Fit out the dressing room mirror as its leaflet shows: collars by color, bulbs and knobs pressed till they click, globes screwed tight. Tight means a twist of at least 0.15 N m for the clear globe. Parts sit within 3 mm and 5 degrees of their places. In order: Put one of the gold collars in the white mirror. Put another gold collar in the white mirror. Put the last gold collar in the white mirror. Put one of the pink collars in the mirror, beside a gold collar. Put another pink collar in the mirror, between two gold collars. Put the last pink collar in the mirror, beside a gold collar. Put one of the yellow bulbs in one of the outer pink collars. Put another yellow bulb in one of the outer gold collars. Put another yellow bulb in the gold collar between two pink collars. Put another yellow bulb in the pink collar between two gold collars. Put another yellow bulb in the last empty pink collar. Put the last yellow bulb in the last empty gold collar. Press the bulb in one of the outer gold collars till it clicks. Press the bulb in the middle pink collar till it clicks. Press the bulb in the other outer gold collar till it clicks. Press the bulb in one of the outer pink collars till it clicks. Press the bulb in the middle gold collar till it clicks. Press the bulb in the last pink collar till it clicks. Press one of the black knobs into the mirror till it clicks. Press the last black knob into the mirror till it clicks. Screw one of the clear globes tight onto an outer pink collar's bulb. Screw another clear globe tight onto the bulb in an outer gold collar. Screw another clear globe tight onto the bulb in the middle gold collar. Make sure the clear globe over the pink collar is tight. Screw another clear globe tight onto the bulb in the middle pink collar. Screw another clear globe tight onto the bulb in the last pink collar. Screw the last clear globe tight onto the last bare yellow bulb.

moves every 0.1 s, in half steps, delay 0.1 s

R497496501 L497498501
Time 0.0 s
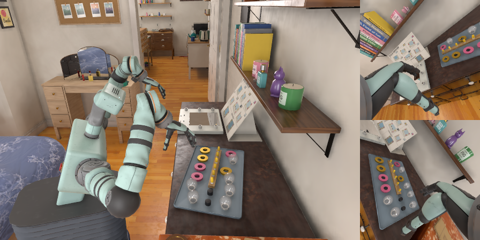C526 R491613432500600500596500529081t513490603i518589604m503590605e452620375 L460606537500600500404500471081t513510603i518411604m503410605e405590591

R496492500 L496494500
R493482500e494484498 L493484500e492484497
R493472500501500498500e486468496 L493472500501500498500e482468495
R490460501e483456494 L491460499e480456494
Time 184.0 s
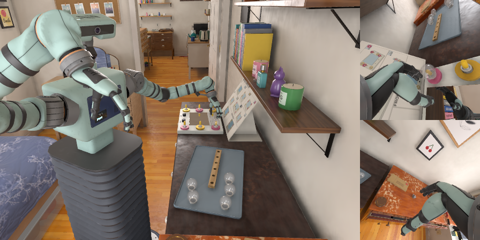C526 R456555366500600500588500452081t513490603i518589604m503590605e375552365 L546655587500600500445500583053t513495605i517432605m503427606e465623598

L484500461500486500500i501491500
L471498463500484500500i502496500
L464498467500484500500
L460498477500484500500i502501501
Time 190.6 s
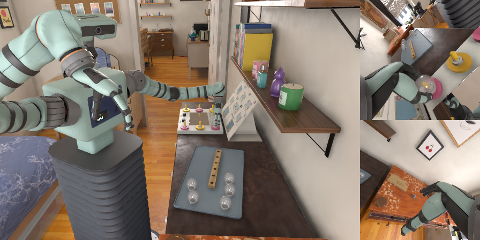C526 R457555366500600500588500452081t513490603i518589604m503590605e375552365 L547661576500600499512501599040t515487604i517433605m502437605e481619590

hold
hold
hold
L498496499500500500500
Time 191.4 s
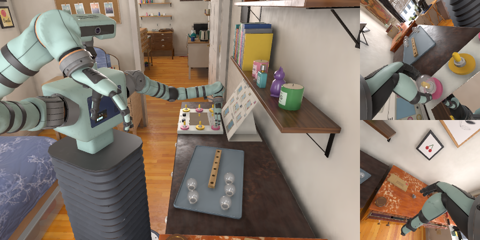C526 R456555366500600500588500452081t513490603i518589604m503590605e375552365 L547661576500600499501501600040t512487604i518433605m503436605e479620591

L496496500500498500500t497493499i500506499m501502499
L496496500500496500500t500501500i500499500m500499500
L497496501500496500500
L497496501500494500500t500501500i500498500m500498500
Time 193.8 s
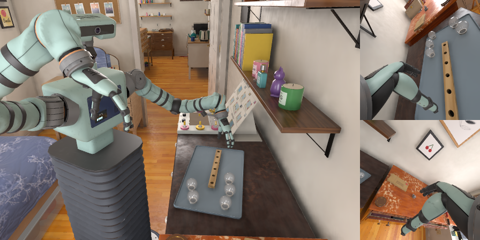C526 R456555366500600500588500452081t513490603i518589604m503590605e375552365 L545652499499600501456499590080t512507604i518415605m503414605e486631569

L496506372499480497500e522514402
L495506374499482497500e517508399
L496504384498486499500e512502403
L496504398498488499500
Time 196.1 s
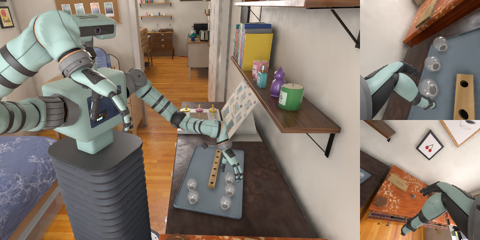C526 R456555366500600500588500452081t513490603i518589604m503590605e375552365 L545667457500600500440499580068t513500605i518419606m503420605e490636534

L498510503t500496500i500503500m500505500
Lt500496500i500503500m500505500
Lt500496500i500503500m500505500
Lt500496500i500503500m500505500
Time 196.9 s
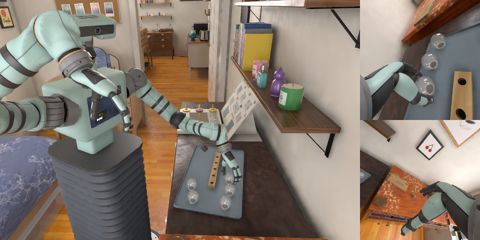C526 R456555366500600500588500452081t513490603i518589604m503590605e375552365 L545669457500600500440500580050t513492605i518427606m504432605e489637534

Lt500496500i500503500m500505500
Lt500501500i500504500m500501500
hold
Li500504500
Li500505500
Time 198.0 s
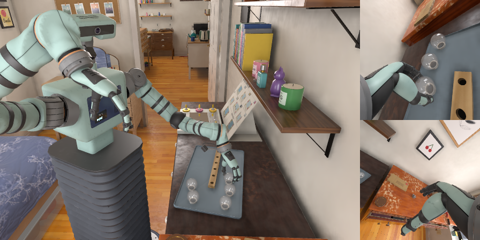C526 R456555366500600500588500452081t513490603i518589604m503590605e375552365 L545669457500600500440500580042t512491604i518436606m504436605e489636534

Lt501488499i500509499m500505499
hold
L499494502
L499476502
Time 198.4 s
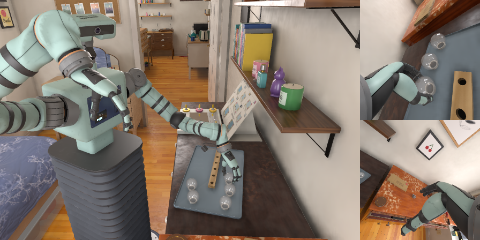C526 R456555366500600500588500452081t513490603i518589604m503590605e375552365 L545669457500600500440500580041t513490605i518436606m503437605e489636534

L500452504500498500500
L499424516500490500500t500491500i499506499m500503500
L498404537500482500500
L500410571500472500500t501490499m500503499
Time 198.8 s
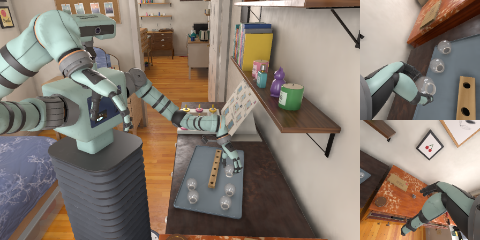C526 R456555366500600500588500452081t513490603i518589604m503590605e375552365 L545657459500600500436500576042t513490605i518436606m503437605e491635535

L502430605500464500500t501488499i500507499
L502460627499460502500t501487499i500508499m500504499
L502482634501456503500t500487498e476514575
L503494637502452501500e469514571
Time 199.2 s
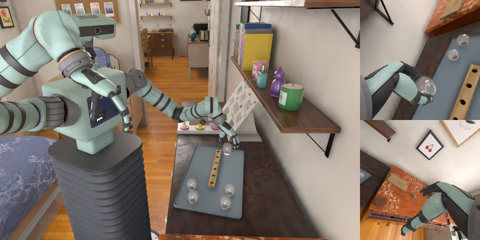C526 R456555366500600500588500452081t513490603i518589604m503590605e375552365 L545644482500600499417501556041t513490605i518436606m503437605e491634548

L504498635502450501500i500508498e465512570
L503498633502448501500
L501498629502448501500
L502498627502448501500
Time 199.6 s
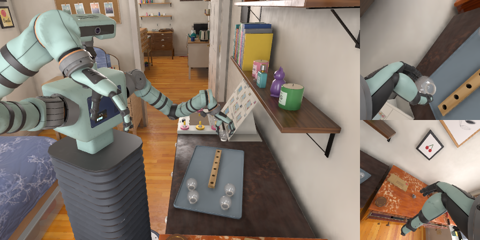C526 R456555366500600500588500452081t513490603i518589604m503590605e375552365 L546644511500600499402500521041t512490604i518436605m503437605e483637564

L502500627502448501500
L500500623502448501500
L501498621502448501500
L502498620503448499500
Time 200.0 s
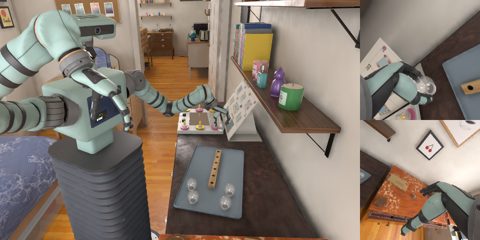C526 R456555366500600500588500452081t513490603i518589604m503590605e375552365 L547644538500600499402500482041t512490604i518436605m503437605e475638575

L501498621504446500500
L501498621502446501500
L501500621502448501500
L502500624502448501500
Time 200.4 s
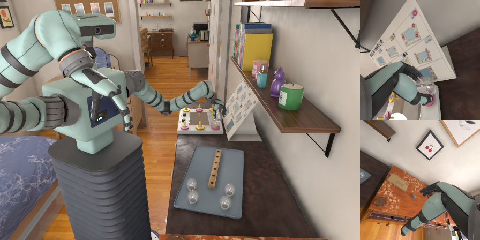C526 R456555366500600500588500452081t513490603i518589604m503590605e375552365 L548644561500600499414499450041t512490604i518436605m503437605e471637580

L500498626503448499500
L501498629503448499500
L502498631503448499500
L501498633503450499500e511466528
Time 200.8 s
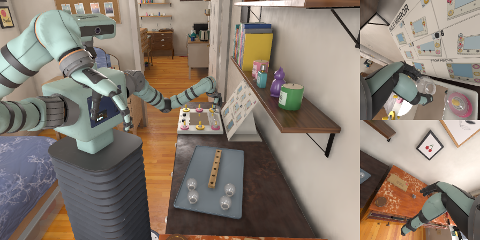C526 R456555366500600500588500452081t513490603i518589604m503590605e375552365 L549644588500600499439499421041t512490604i518436605m503437605e470635584

L501498636503450499500e515458533
L500496638503454499500e518452531
L500496635503458499500e521444530
L500498626503462499500e525438528
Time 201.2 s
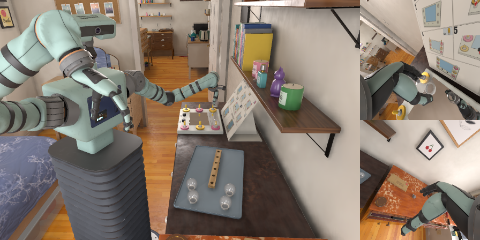C526 R456555366500600500588500452081t513490603i518589604m503590605e375552365 L550644621499600499475499403041t512490604i518436605m503437605e473626590

L500500612501468498500e528438520
L498502584501478498500
L497502553504488498500
L496500526504494498500
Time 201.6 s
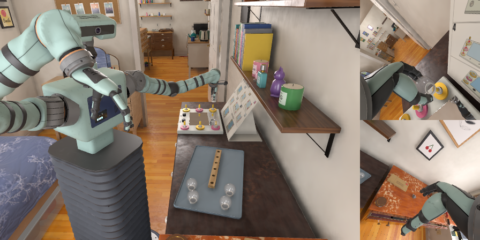C526 R456555366500600500588500452081t513490603i518589604m503590605e375552365 L550645643499600498496498400041t512490604i518436605m503437605e479613594

Lt501488499i499508499m501504499
L497496501t501490499i499507499
Lt501492499i499506499m501503499
L497500501
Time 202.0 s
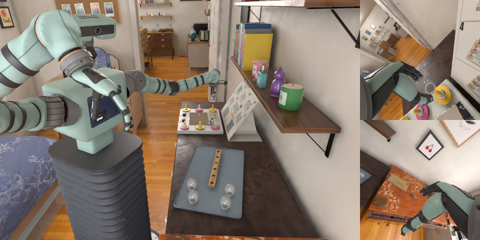C526 R456555366500600500588500452081t513490603i518589604m503590605e375552365 L550645645500600500498500400041t513490604i518436605m504437605e480612595

L497516498
L496534495501500503500
L495548497t501489499
L497552498499500502500t501488499i500507499m500503499
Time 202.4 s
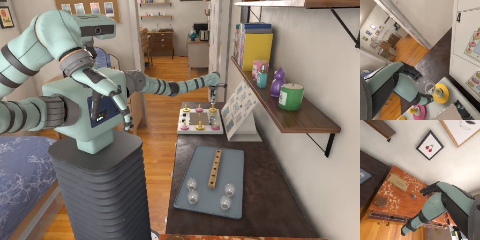C526 R456555366500600500588500452081t513490603i518589604m503590605e375552365 L550651644499600500498500400042t513491604i517436605m504437605e480613594

L497542498t501487499i500508499m500504499
L497524498500504500500
L497510501500528500500
L497500501500554500500t500491500i499505500m500503500
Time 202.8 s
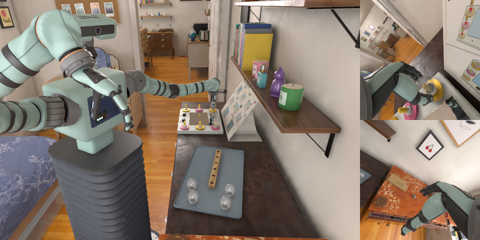C526 R456555366500600500588500452081t513490603i518589604m503590605e375552365 L550660644498600500494500400041t513490604i518437605m504437605e480615593

L497500501498578499500t500490499i499506499
L499500502498594499500t499489499m500503499
L497500501498600499500t499488499i500508499m500504499
L498500499498598499500
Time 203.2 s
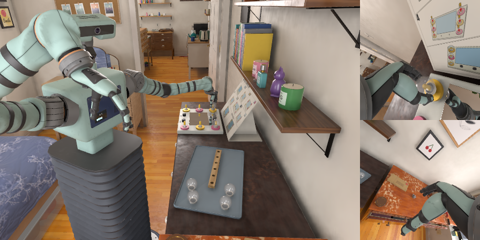C526 R456555366500600500588500452081t513490603i518589604m503590605e375552365 L550660644498600501437499422041t514490605i517436605m503437605e468617601

L498500499500586500500
L497498501501568498500i500509499m501504499
L497498501499538497500
L497498501498512499500
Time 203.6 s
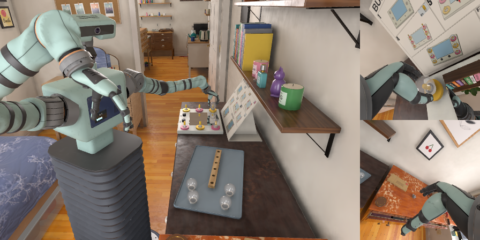C526 R456555366500600500588500452081t513490603i518589604m503590605e375552365 L550660644499600502405500469041t514490605i518436606m504437605e464614604

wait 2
L497498501t499491499i500506499m500503499
Lt500497500i500502500m500501500
L497496501t500501500i500499500m500499500
L497492501t500501500i500499500m500499500
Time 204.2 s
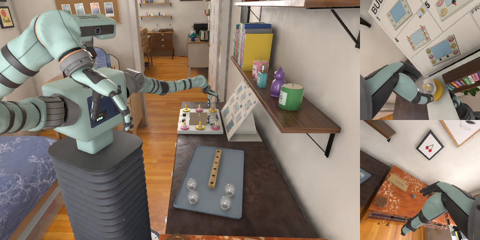C526 R456555366500600500588500452081t513490603i518589604m503590605e375552365 L550660644499600501404499471042t514490605i518435606m504437605e464614604

L493482500498494499500t500502500i500498500m500498500
L488474500497488498500t500502500i500498500m500497500
L479476496498486499500t500506500i500493500m500492500
L470482491500484500500t499505500i499492500m500491500
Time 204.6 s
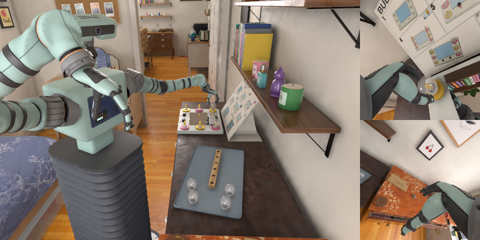C526 R457555366500600500588500452081t513490603i518589604m503590605e375552365 L549657644500600500406500465048t514492605i518431606m504433605e462614605

L485490479500484500500t499502500i499494499m500494500
L503494466500484500500m500498500
L507496459498484499500
L501498461498486499500i500502500
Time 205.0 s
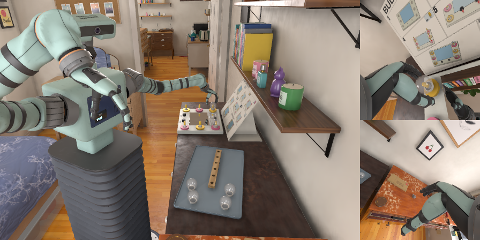C526 R456555366500600500588500452081t513490603i518589604m503590605e375552365 L547655639500600500411500454060t513496605i517424605m503422605e457615607

L490498467500486500500m500506500
L479498477499486502500i500502501
L469498492499484502500m499509499
L466498505500484500500m498510499
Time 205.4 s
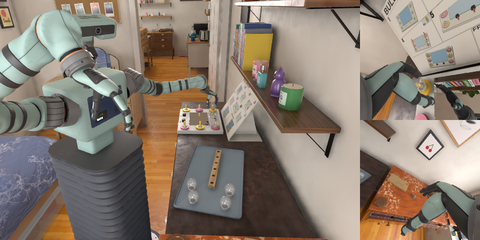C526 R457555366500600500588500452081t513490603i518589604m503590605e375552365 L547655633500600500416500446060t513495605i517425605m505420606e454617607

L465500518499482502500m496510499
L470500528499482502500m498504500
L481502530499484502500m499499501
L490502531499484502500i500498499m500496501
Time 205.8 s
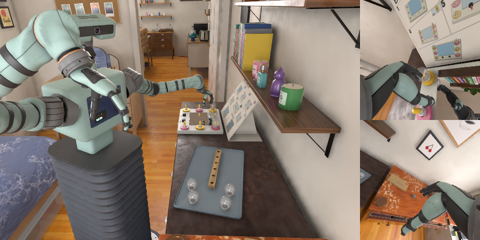C526 R456555366500600500588500452081t513490603i518589604m503590605e375552365 L539655636500600500424500435053t513495605i518429606m503431604e449617608

L501502529500484500500i500496499
L513504525500484500500i500494499
L524502515500484500500i500492500
L532500506500484500500i501491500
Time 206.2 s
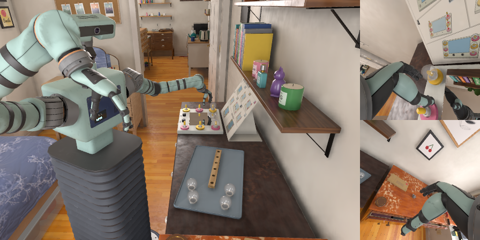C526 R456555366500600500588500452081t513490603i518589604m503590605e376552365 L540655641500600500432500427053t513495605i517432605m503427605e451617608

L538502496500486500500i502493500
L539502484502486501500
L535498475500486500500i502499500
L529494469500486500500i501502500
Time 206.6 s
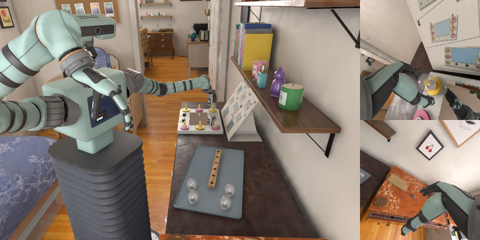C526 R456555366500600500588500452081t513490603i518589604m503590605e375552365 L548656640500600500442500418059t513495605i518422605m503425605e461616604

L520494465500484500500i500504501
L510496466500484500500m501505500
L495498471500486500500
L483496475498486499500m500510500
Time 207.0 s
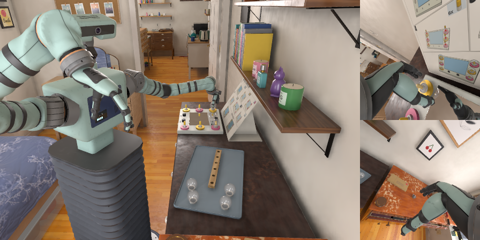C526 R457555366500600500588500452081t513490603i518589604m503590605e375552365 L553656634500600500452500412060t513495605i518425606m504419606e467618600

L471496486498484499500m499512499
L463498495499482502500m498513499
L460498508499482502500m497507499e482506505
L464498515499484502500m497500500
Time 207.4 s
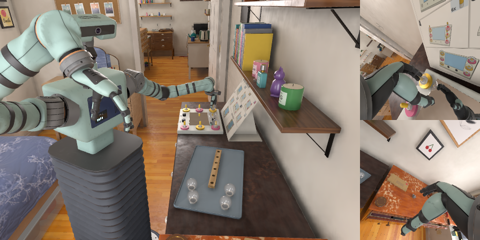C526 R456555366500600500588500452081t513490603i518589604m503590605e375552365 L547655631500600500463500407054t513495605i518427606m505431604e465621600

L472502522499484502500m498496501
L482504524499484502500i499496499m499494501
L496506526499484502500i499494499
L509504527500484500500i499492499
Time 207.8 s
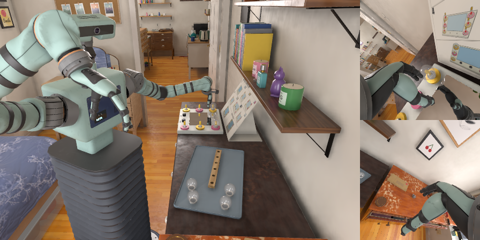C526 R456555366500600500588500452081t513490603i518589604m503590605e375552365 L542656635500600500474500403053t513495605i518432605m503428605e462621601

L521504523500484500500i500491500
L531502518499484502500i501491500
L540502509500486500500
L540500504501486498500i502498500
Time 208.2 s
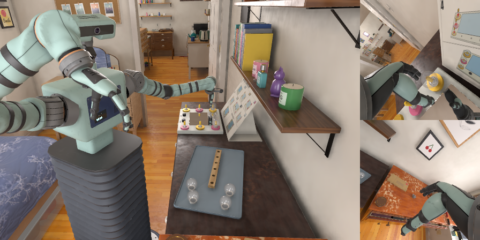C526 R456555366500600500588500452081t513490603i518589604m503590605e375552365 L547657640499600499487499401058t513495605i516423605m503427605e470619598

L519502512500486500500i502501500m501500500
L496508521500486500500i501503500
L490514520i500504500m501501500
L492516512501498498500
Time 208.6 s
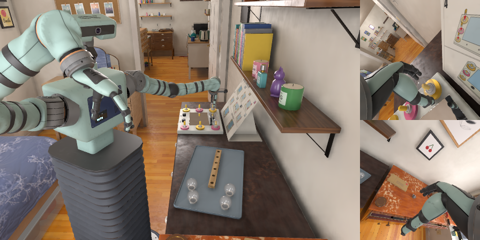C526 R456555366500600500588500452081t513490603i518589604m503590605e375552365 L551659643499600500497500400058t513495605i518424605m503426605e479615594

L495510504
hold
hold
hold
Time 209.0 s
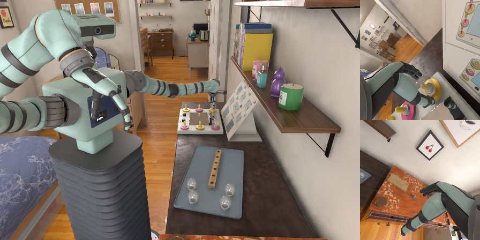C526 R456555366500600500588500452081t513490603i518589604m503590605e375552365 L550661644500600500498500400057t513495605i518426605m504426605e479615594

hold
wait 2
L497496498
hold
hold
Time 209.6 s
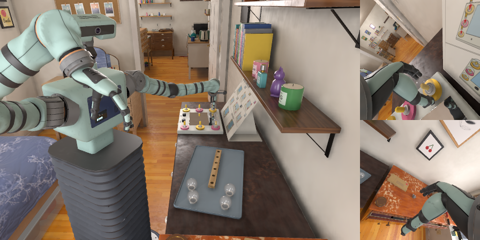C526 R456555366500600500588500452081t513490603i518589604m503590605e375552365 L550661644500600500498500400057t513495605i518426605m504426605e479615594

hold
L498496499t500496500i500506500m500505500
L500496500500502500500
Li500506500m500505500
L498496499t500496500i500505500m500505500
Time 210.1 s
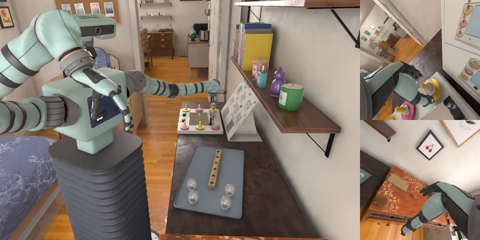C526 R456555366500600500588500452081t513490603i518589604m503590605e375552365 L550661644500600500497500400049t513492605i518431605m504430605e479615594

Lt500496500i500505500m500505500
Lt500496500i500505500m500505500
Lt500500499i500500501m499500500
L497496498500504500500t500494500i500504500m500502500
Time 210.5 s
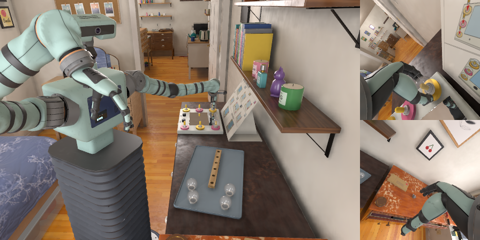C526 R456555366500600500588500452081t513490603i518589604m503590605e375552365 L550661644500600500497500400044t513490605i518434605m504434606e479615594

L497496498500518500500t501487499i500508499m500503499
L498496499498530499500t501483498i499511498m500506498
L497496501498536499500
L497496501500538500500t500483497i500513498m500508499
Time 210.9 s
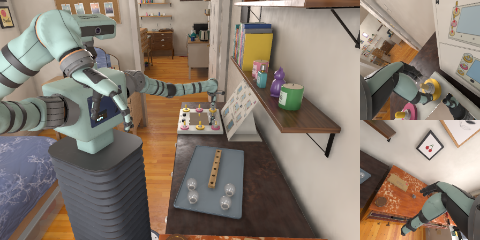C526 R456555366500600500588500452081t513490603i518589604m503590605e375552365 L550661643500600500481500402041t513488605i518435605m503435605e476616596

L498494499500538500500m501507499
L498494499500538500500
L498496499499538497500
L497496498499538497500
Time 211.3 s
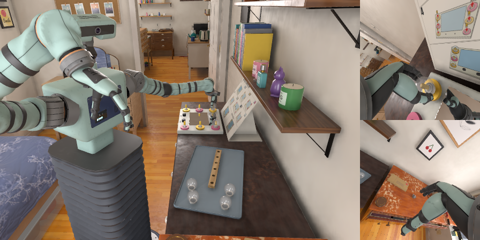C526 R456555366500600500588500452081t513490603i518589604m503590605e375552365 L550661644499600500453500412041t515489605i518435605m503436605e469616600

L497496498500540500500
L499496497500538500500t495483497
L499496497500484500500
Lt491483497m501505499
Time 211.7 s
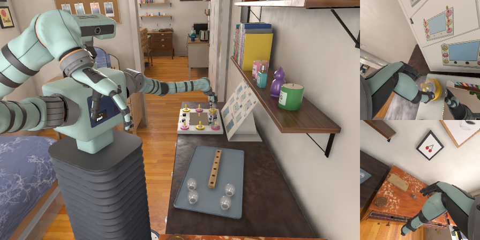C526 R456555367500600500588500452081t513490603i518589604m503590605e376552365 L550661644500600500435500424040t518488605i517435605m503437605e464615604

L499496497
hold
hold
L496496500499518497500
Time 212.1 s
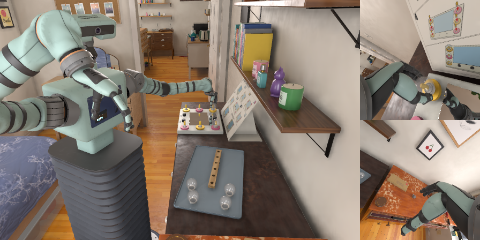C526 R457555366500600500588500452081t513490603i518589604m503590605e376552365 L550661643499600500444500417040t513488605i518435606m503435606e466616602

L496496500500534500500
L498496499500538500500
L499496497498540499500
L498496496498540499500
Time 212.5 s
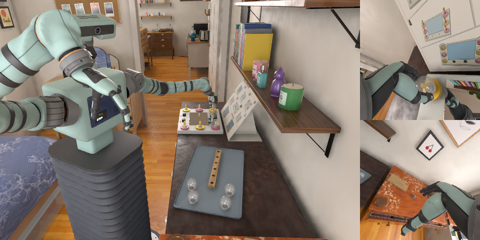C526 R456555366500600500588500452081t513490603i518589604m503590605e375552365 L550661644500600500427500432040t515488605i517435606m503437605e463615604

L499496497500498500500
Lt491484497
hold
L499496497
